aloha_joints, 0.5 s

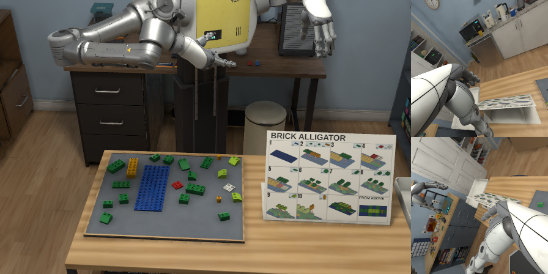R joints 42 80 -30 116 -47 54 -116, 452 -143 521, -45 87 -19, 77 28 -57, 74, tips 9 -10 133, 17 112 134, 6 47 81, -11 43 71. L joints 98 59 -61 126 79 -95 87, 578 96 553, 0 0 -100, -100 0 0, 104, tips 9 10 133, 25 -112 135, 6 -113 135, -11 -113 131. Torso joints 834. Base. Camera 1781 -711 1222, -76 29 -58, 36 93 1
[1.718, 1.028, -1.070, 2.194, 1.383, -1.665, 1.525, 1.00, 0.009, 0.010, 0.133, 0.025, -0.112, 0.135, 0.006, -0.113, 0.135, -0.011, -0.113, 0.131, 0.736, 1.389, -0.531, 2.033, -0.821, 0.948, -2.032, 0.71, 0.009, -0.010, 0.133, 0.017, 0.112, 0.134, 0.006, 0.047, 0.081, -0.011, 0.043, 0.071, 0.834, 0.000, 0.000, 0.000]

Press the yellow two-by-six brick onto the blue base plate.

[1.721, 1.028, -1.068, 2.191, 1.387, -1.666, 1.523, 1.00, 0.009, 0.010, 0.133, 0.025, -0.112, 0.135, 0.006, -0.113, 0.135, -0.011, -0.113, 0.131, 0.529, 1.311, -0.771, 2.012, -0.126, 0.322, -1.744, 0.71, 0.009, -0.010, 0.133, 0.017, 0.112, 0.134, 0.006, 0.047, 0.081, -0.011, 0.044, 0.071, 0.831, 0.000, 0.000, 0.000]
